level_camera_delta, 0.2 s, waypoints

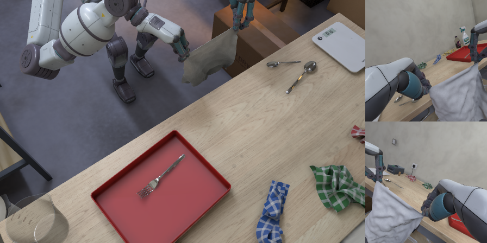R -2 798 720, 42 90 -9, 68 -38 -63, 0, tips 22 55 153, 31 64 155, 6 58 153. L 194 797 856, -3 91 -42, -37 38 85, 0, tips 19 -57 151, 32 -63 155, 5 -60 154. Base. Camera 1790, 0 87 50, 100 0 0

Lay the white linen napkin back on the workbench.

R502502497500500500500t504532484i497476489m501492495 L502502497501500500500t507471486i496525488m502511494 B543493500
